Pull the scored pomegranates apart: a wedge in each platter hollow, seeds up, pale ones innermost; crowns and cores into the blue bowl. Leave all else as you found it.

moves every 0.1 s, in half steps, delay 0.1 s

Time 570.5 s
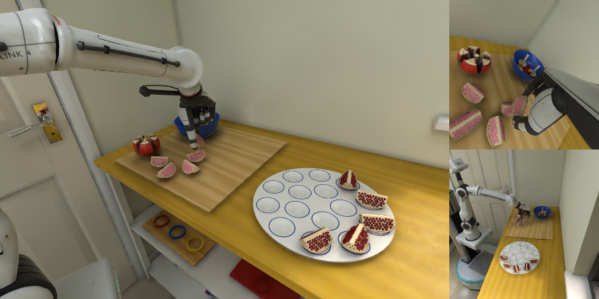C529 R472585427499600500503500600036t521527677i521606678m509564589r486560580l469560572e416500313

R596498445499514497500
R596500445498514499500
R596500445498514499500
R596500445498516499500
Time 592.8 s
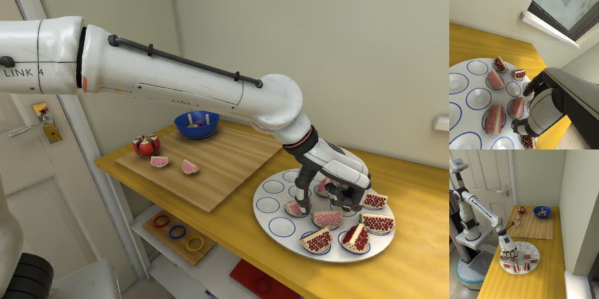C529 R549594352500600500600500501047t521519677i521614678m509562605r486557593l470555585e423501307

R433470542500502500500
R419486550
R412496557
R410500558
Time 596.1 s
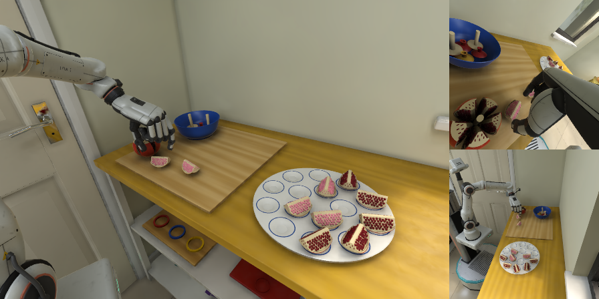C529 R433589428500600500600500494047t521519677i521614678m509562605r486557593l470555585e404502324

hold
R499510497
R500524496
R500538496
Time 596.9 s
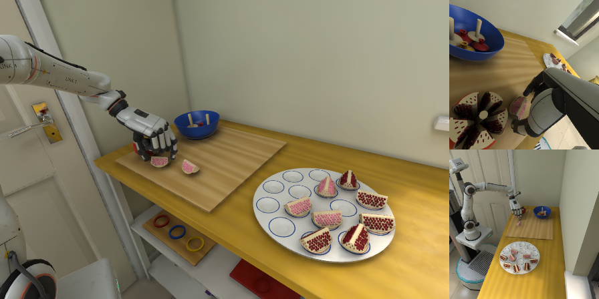C529 R433599428500600499600500494047t521519677i521614678m509562605r486557593l470555585e404503327

R499506497t500501500i500499500
Rt500505500i500496500m500500498r500500498l500500498
Rt501508499i501493499m500499495r500500496l501500496
Rr500500496
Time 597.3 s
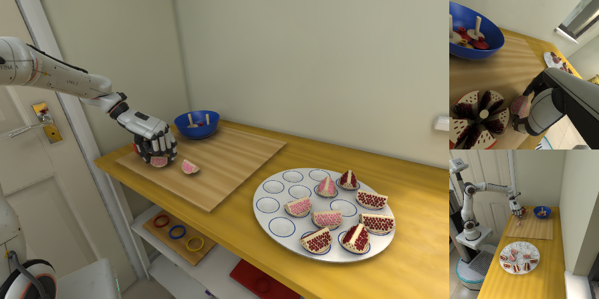C529 R433601428500600500600500494038t521525677i522608678m509561603r486557591l470555583e404503327

Rt500508499i500492499m500500495r500500496l501501496
Rm500500495r500500496l501501496
R504488498m500500496r500501496
R508476495t501507499m500500496r500501496l500501497
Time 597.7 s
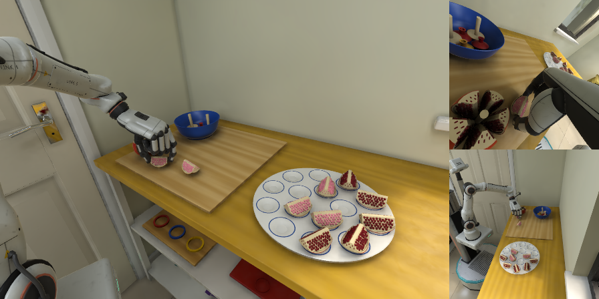C529 R433600428500600500600500494036t521526677i521607678m509561596r486557586l470556578e404503327

R521462489m500500496r499501496l500501497
R535452481m500500496r499501496l500501497
R555448470500502500500m500501496l500501497
R569452462500504500500r500502498
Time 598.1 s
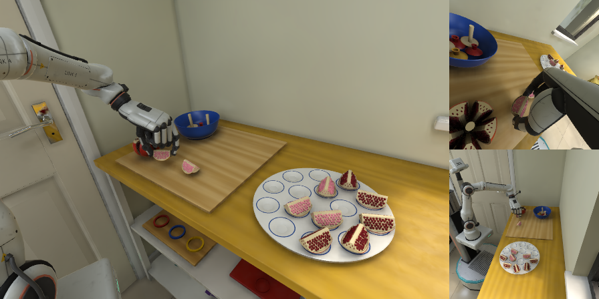C529 R441590424500600500600500493036t521527676i521607678m509561591r486558582l469558574e405501321

R582464456500504500500t500507499m500502498r500502498l500501498
R590476454498504499500
R593490450498504499500r499502499
R594498449499504497500
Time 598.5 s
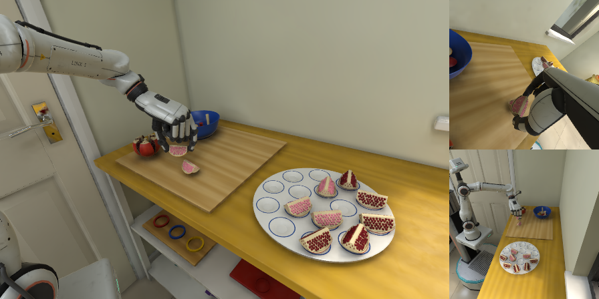C529 R459585415499600500600501490037t521527676i521607678m509563589r486560580l469559572e408500313

R596498448499504497500
R595498450499504497500
R598498449499506497500
R599500447
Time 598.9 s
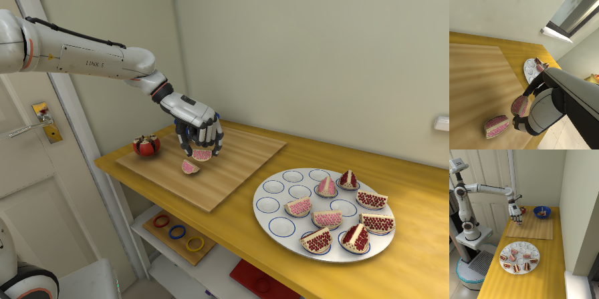C529 R478585405499600500599501488037t521527676i521607678m509563589r485561580l469559572e409499310

R598500449501504498500
R595500450501504498500
R595500450499504497500
R596500448499504497500
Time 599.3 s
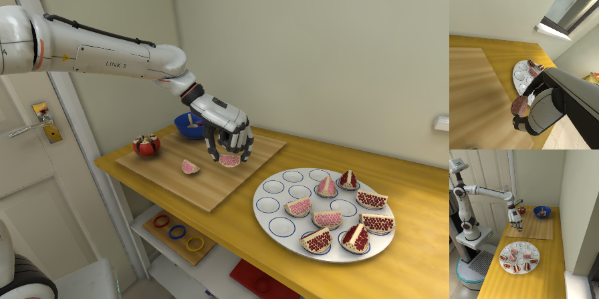C529 R499585394498600500599502485037t521527676i521607678m509563589r485561580l469559572e411499309

R595498450500504496500
R598498449500504496500
R598500449499506497500
R598498449
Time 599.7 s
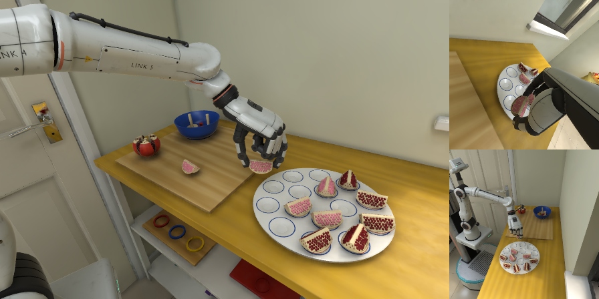C529 R523585382499600500598501482037t521527676i521607678m509563589r485561580l469559572e418500311

R595500450499504497500
R597500451500504496500
R594500451500504496500
R595502450499504497500
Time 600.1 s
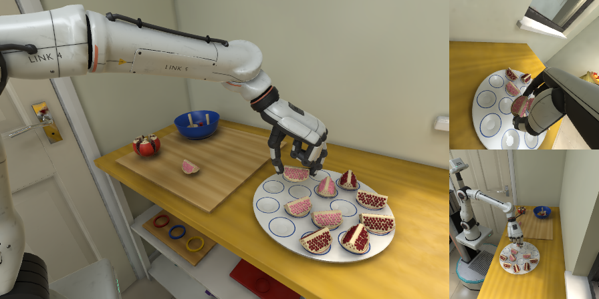C529 R544585371499600500598501479037t521527676i521607678m509563589r485561580l469559572e427503314

R590512454501506498500
R586524458
R566540467
R548552475499502497500
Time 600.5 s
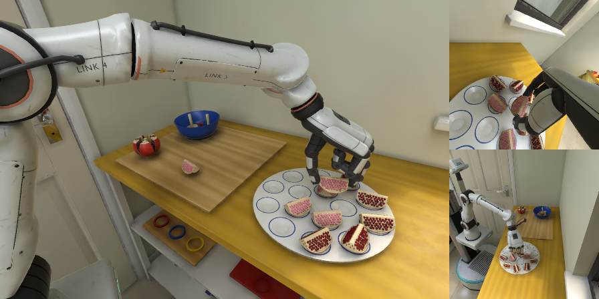C529 R560589363498600500597502477037t521527676i521607678m509563589r485561580l469559572e436506316

R525556485
R511548493
R502532501
R499516502t499505500i501495500
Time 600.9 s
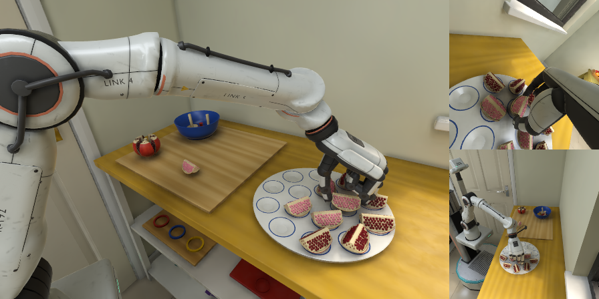C529 R565600360499600500597501476037t521527676i521607678m509563589r485561580l469559572e443509318

R497508501t500502500i501498500
R498504499t500499500i500501500
R498502499t501499500
Rt500498500i499502500
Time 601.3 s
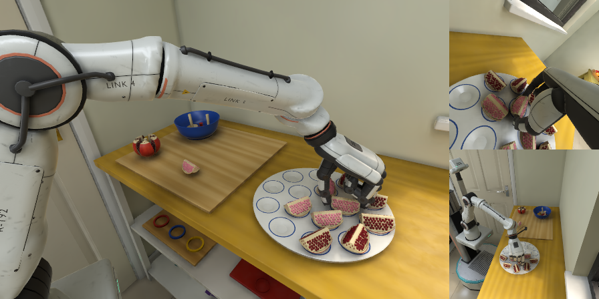C529 R565602360500600500597500476039t521526677i521608678m509563589r485561580l469559572e443509318

Rt501498500i500502500
Rt500494500i500506500m500499502r500499502l500499502
Ri500504500m500499508r500500505
Rt500496500m500499508r500498505l501497507
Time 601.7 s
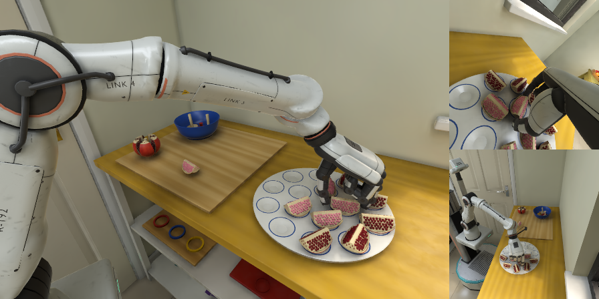C529 R565602360500600500597500476045t521521677i521613678m509563591r485560581l468559573e443509318

Rm500500509r501495506l501499504
R497498501m500500508r500497506l502497505
Rm500500506r500498505l501498504
Rm500500504l501498504
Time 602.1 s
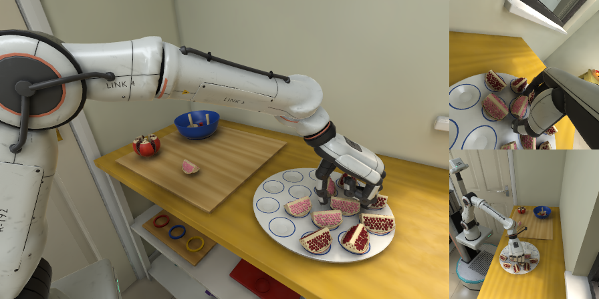C529 R565602360500600500597500476048t521519677i521614678m509562603r486556589l470555580e443509318

Rr500500503
Rl501501502
R499492497r500501502
R498480499l500501502
R493462500501502498500r500501501
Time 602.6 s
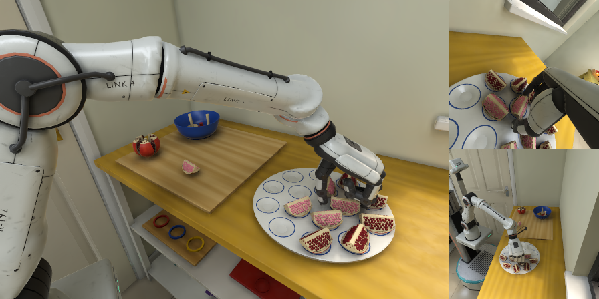C529 R565601360499600500597500476048t521519677i521614678m509562605r486557593l470555584e443509318

R484448507
R467440515500504500500
R448442525499508502500
R429454537500510500500
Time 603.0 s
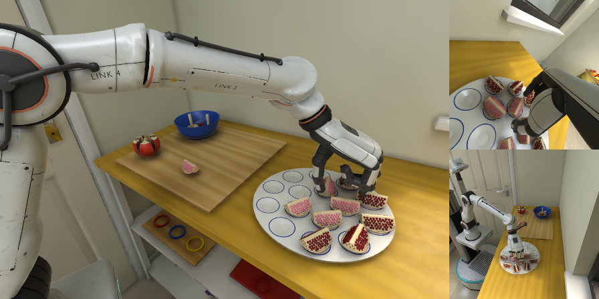C529 R560590363500600500596500473048t521519677i521614678m509562605r486557594l470555585e437506317

R416472543500510500500
R404488547499512502500
R403496549498512503500
R400500550499512502500
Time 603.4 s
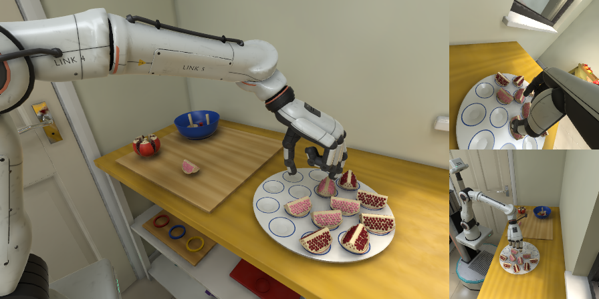C529 R544585371501600501594499466048t521519677i521614678m509562605r486557594l470555585e429504316

R401500548499512502500
R401500548501512503500
R403500549500512504500
R400500550500512504500
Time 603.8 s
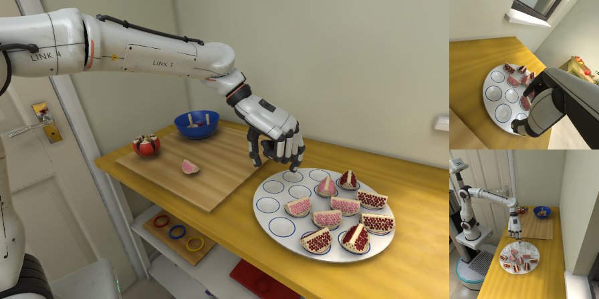C529 R521585384502600501590499457048t521519677i521614678m509562605r486557594l470555585e420502317

R400500550499512502500
R401500548499512502500
R400502550500512504500
R403502549500512504500
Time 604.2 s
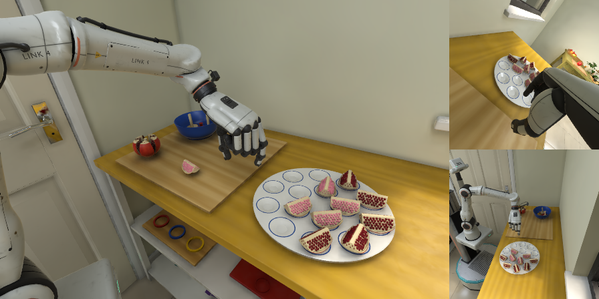C529 R500585395502600500586498448048t521519677i521614678m509562605r486557594l470555585e417502320

R400500550501512503500
R403502549501512503500
R403506549500512504500
R411510544500512504500
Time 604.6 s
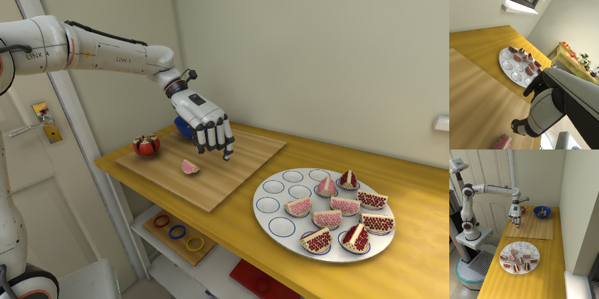C529 R478585406502600500580499440048t521519677i521614678m509562605r486557594l470555585e414503326

R425514536501510503500
R441516528501508503500
R461514519
R479510508501502503500
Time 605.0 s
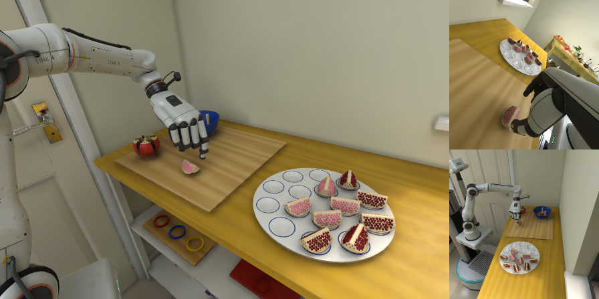C529 R464587413501600500576499435048t521519677i521614678m509562605r486557594l470555585e412505332

hold
R498500499
hold
hold
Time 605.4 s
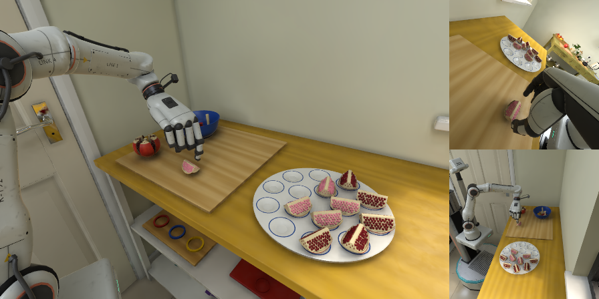C529 R462589414500600500576500435048t521519677i521614678m509562605r486557594l470555585e412506333

R501510498500502500500
R501522498500504500500
R501538498
R501546498500502500500
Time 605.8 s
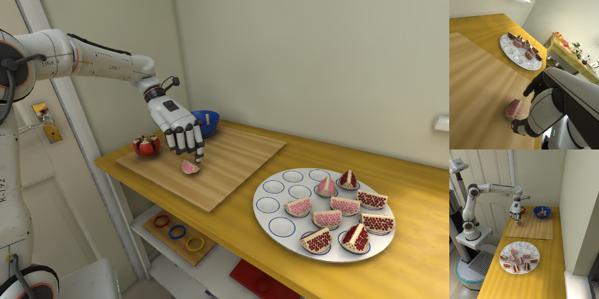C529 R462594415500600500574500433048t521519677i521614678m509562605r486557594l470555585e413506335

R499538497
R499522497t500503500i500497500
R499512497t500509500i500491500
R499506497t500502500i500499500
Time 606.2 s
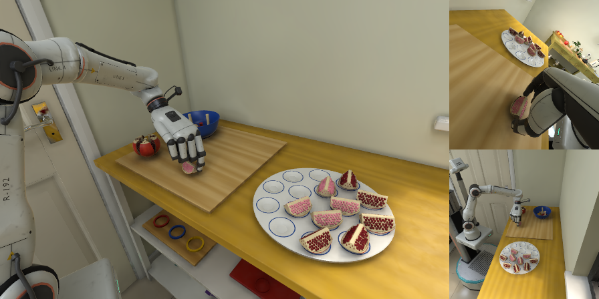C529 R462600415500600499574499433043t521522677i521610678m509562605r486557594l470555585e413507336

Rt500505500i501495500m500500498r500500498l501500498
Rt500506499i501494499m500499495r500500496l501501496
Rt501508499i501492499r500500496
Rt501508499i501492499m500500495r500500496l501501496
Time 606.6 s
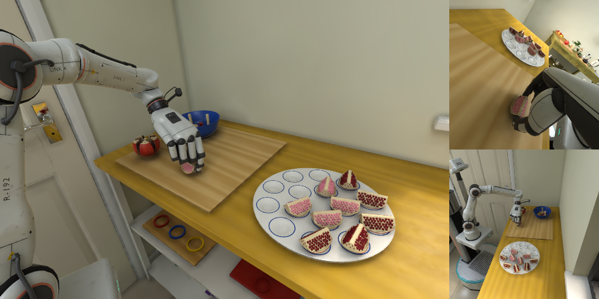C529 R462601415500600500574500433038t521525677i522607678m509561602r486557591l470556582e413507336

R501498498m500500495r500500496l501501496
R508492495502498501500m500500496r500500496
R518486490500492500500m500500496r500501496l500501497
R534476483500484500500t500508499m500500496r500501496l500501497
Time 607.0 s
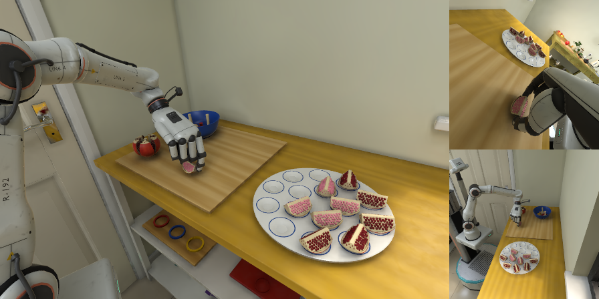C529 R464599414500600500576500435036t521526676i522606678m509561596r486557585l470557577e413507335

R547466477500478500500m500500496r499501496l500501497
R562460470500472500500m500501496r499501496l500501497
R573460464501466498500
R579468461501466498500m500502498r500502498l500501498
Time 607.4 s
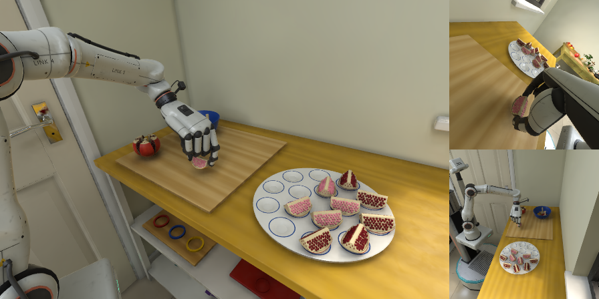C529 R477592408500600500588500452037t521526676i522606678m509562590r486558581l469559573e414503324

R582476460501466498500
R586486461501464498500
R587492459501464498500t501507499r499502499
R589496456501464498500
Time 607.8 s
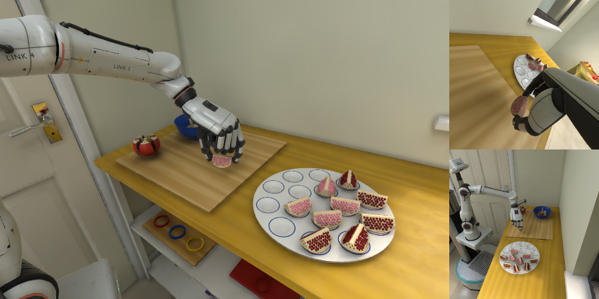C529 R495589400499600499597501477037t521527676i522606678m509564589r486560579l469560572e414500315

R589498456501466498500
R587498459502466497500
R590500458502464497500
R588498457504464498500
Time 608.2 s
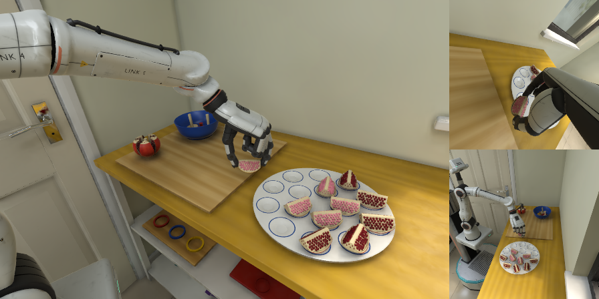C529 R512589392499600499600501501037t521527676i522606678m509564589r485561579l469560572e415500311

R590500458504466498500
R587506459502466497500
R582518460501466498500
R569530467501470498500
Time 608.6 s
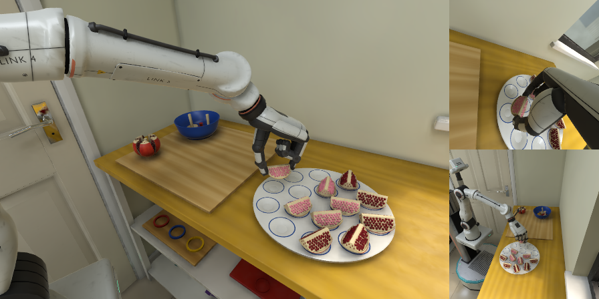C529 R533591382499600499595501531037t521527676i522606678m509564589r485561579l469560572e422501310

R556538473502476497500
R536540482502486497500
R521534489503492499500
R508524495503496499500
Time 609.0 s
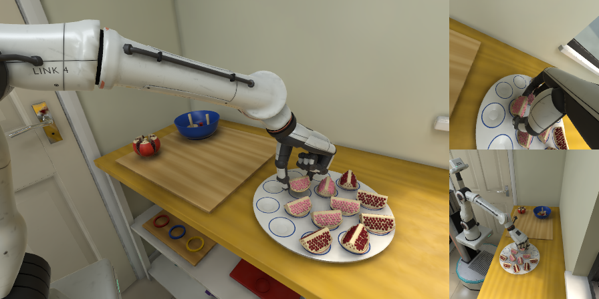C529 R542599378499600500590501543037t521527676i522606678m509564589r485561579l469560572e429503312

R502514497t501505500i500495500
R498506499t500502500i500498500
R498504499t500499500i500501500
Rt500499500
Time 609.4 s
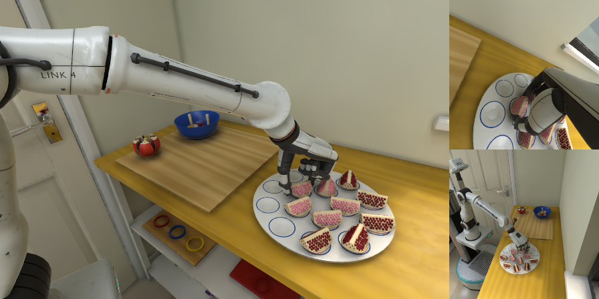C529 R543602378500600500590500544039t521526677i522607678m509564589r485561579l469560572e430503312

Rt500498500i500502500
R498498499t500498500i500502500
Rt500494500i500506500m500499502r500499502l500499502
Ri500505500m500499508
